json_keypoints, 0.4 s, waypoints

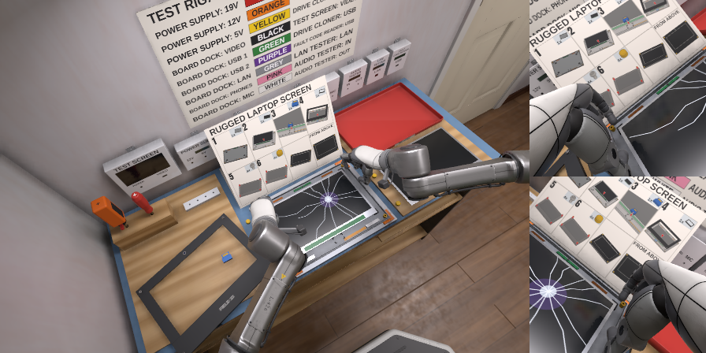R 714 -125 860, 12 12 -99, 97 20 14, 27, tips 15 21 122, 17 81 123, 6 47 80, -11 43 71. L 711 182 862, 12 -12 -98, -97 18 -14, 27, tips 15 -21 122, 17 -81 124, 7 -47 80, -11 -43 71. Base. Camera 335 300 1726, 51 -17 -85, -46 -88 -10
{"right": {"points": [699.5, -139.6, 978.8, 690.8, -130.1, 857.2, 736.5, -120.4, 863.8], "thumb": [14.8, 20.6, 122.3], "index": [16.9, 80.7, 123.4], "middle": [6.4, 47.1, 80.3], "ring": [-10.6, 43.3, 71.4]}, "left": {"points": [696.2, 196.6, 980.1, 688.3, 186.1, 858.6, 733.7, 177.5, 865.4], "thumb": [14.8, -20.9, 121.9], "index": [17.0, -80.6, 123.8], "middle": [6.8, -46.9, 79.7], "ring": [-10.7, -43.5, 71.1]}, "base": [0.0, 0.0, 0.000]}

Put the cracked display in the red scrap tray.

{"right": {"points": [697.9, -137.8, 941.7, 689.2, -128.4, 820.0, 735.3, -118.6, 826.8], "thumb": [15.0, 19.8, 122.2], "index": [16.8, 81.0, 123.4], "middle": [6.4, 47.2, 80.4], "ring": [-10.6, 43.4, 71.8]}, "left": {"points": [695.9, 197.0, 942.4, 687.9, 187.6, 820.8, 733.2, 178.6, 827.5], "thumb": [14.7, -21.5, 122.0], "index": [16.8, -80.1, 123.8], "middle": [6.8, -46.9, 79.8], "ring": [-10.6, -43.5, 71.2]}, "base": [-0.1, -0.1, 0.000]}
